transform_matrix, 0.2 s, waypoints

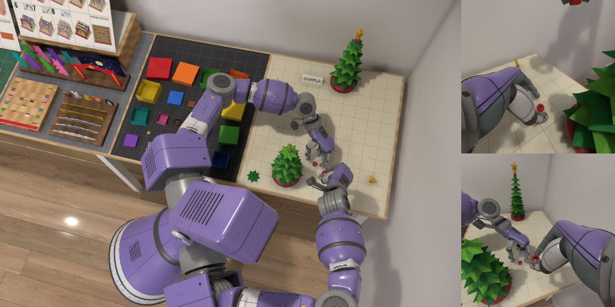R 489 86 198, -20 41 -89, 90 44 0, 4, tips 15 32 125, 16 60 126, 7 43 68, -10 41 61. L 510 188 30, -32 -33 -89, -71 70 0, 22, tips 15 -21 124, 15 -73 126, 6 -43 74, -10 -41 66. Base. Camera 191 -259 1437, 2 37 -93, 96 -25 -8
right matrix: -0.392 0.899 -0.196 0.489 0.800 0.438 0.410 0.086 0.454 0.004 -0.891 0.198; gripper: 0.004; thumb: 0.015 0.032 0.125; index: 0.016 0.060 0.126; middle: 0.007 0.043 0.068; ring: -0.010 0.041 0.061
left matrix: -0.624 -0.714 -0.318 0.510 -0.635 0.700 -0.325 0.188 0.455 -0.001 -0.890 0.030; gripper: 0.022; thumb: 0.015 -0.021 0.124; index: 0.015 -0.073 0.126; middle: 0.006 -0.043 0.074; ring: -0.010 -0.041 0.066
base: 0.000 0.000 0.000

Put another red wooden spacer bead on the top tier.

right matrix: -0.366 0.912 -0.186 0.467 0.814 0.411 0.410 0.105 0.450 -0.002 -0.893 0.241; gripper: 0.000; thumb: 0.016 0.039 0.124; index: 0.016 0.053 0.124; middle: 0.007 0.043 0.069
left matrix: -0.624 -0.714 -0.317 0.510 -0.636 0.700 -0.325 0.188 0.454 -0.001 -0.891 0.031; thumb: 0.015 -0.022 0.124; middle: 0.006 -0.043 0.075
